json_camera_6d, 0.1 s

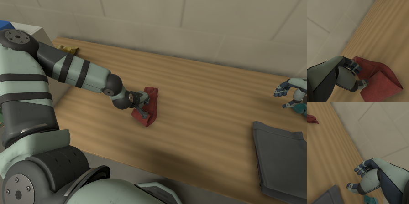R 439 -9 495, 0 59 81, 0 -81 59, 36, tips 13 15 104, 18 63 106, 3 63 105, -11 64 102. L -46 21 688, 2 55 83, -46 74 -48, 28, tips 13 -19 104, 17 -59 105, 3 -59 105, -11 -60 102. Base. Head 26 54. Camera 652, 0 -58 -82
{"right": {"position": [0.439, -0.009, 0.495], "rotation": [-1.000, 0.001, 0.001, 0.000, -0.811, 0.585], "gripper": 0.036, "thumb": [0.013, 0.015, 0.104], "index": [0.018, 0.063, 0.106], "middle": [0.003, 0.063, 0.105], "ring": [-0.011, 0.064, 0.102]}, "left": {"position": [-0.046, 0.021, 0.688], "rotation": [0.888, 0.373, -0.270, -0.460, 0.744, -0.484], "gripper": 0.028, "thumb": [0.013, -0.019, 0.104], "index": [0.017, -0.059, 0.105], "middle": [0.003, -0.059, 0.105], "ring": [-0.011, -0.060, 0.102]}, "base": [0.000, 0.000, 0.000], "head": [0.450, 0.951]}

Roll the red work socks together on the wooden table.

{"right": {"position": [0.439, -0.009, 0.495], "rotation": [-1.000, 0.001, 0.002, 0.000, -0.811, 0.585], "gripper": 0.036, "thumb": [0.013, 0.015, 0.104], "index": [0.018, 0.063, 0.105], "middle": [0.003, 0.063, 0.105], "ring": [-0.010, 0.064, 0.102]}, "left": {"position": [-0.051, 0.023, 0.676], "rotation": [0.888, 0.374, -0.269, -0.459, 0.770, -0.444], "gripper": 0.028, "thumb": [0.013, -0.019, 0.104], "index": [0.017, -0.059, 0.105], "middle": [0.004, -0.059, 0.105], "ring": [-0.011, -0.060, 0.102]}, "base": [0.000, 0.000, 0.000], "head": [0.449, 0.950]}
